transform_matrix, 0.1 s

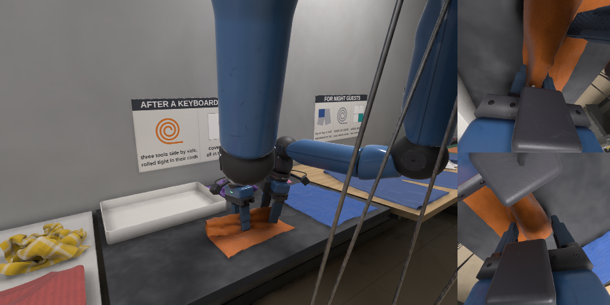R 450 -104 33, 19 14 -97, 93 -34 14, 70. L 456 0 19, -14 0 -99, -99 1 14, 30. Base. Camera -127 381 388, 84 -50 -20, -51 -86 -4
right matrix: 0.310 0.932 0.191 0.450 0.931 -0.338 0.136 -0.104 0.192 0.136 -0.972 0.033; gripper: 0.070
left matrix: -0.006 -0.990 -0.142 0.456 -1.000 0.005 0.003 0.000 -0.003 0.142 -0.990 0.019; gripper: 0.030
base: 0.000 0.000 0.000

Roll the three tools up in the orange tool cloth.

right matrix: 0.309 0.931 0.192 0.450 0.931 -0.337 0.136 -0.104 0.192 0.136 -0.972 0.033; gripper: 0.067
